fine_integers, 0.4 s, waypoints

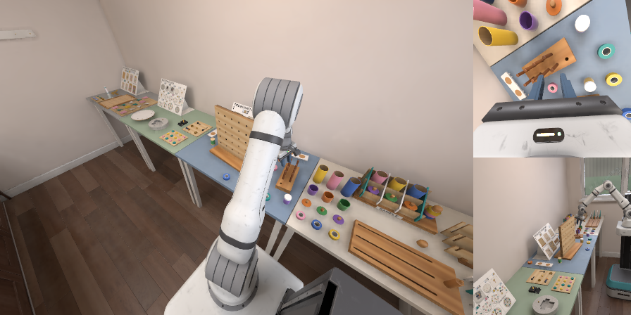R 156 -564 190, -17 -22 -96, 31 91 -27, 32. Base. Head -51 42. Camera -24 85 790, 47 -57 -67, -78 -63 0
15633,-56389,19009,-5003,-29412,3814,3198,0,0,0,-8880,7394

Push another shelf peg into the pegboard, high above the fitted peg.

10976,-59802,14124,-4920,-30975,-6,3198,3,-1,1,-8881,7394
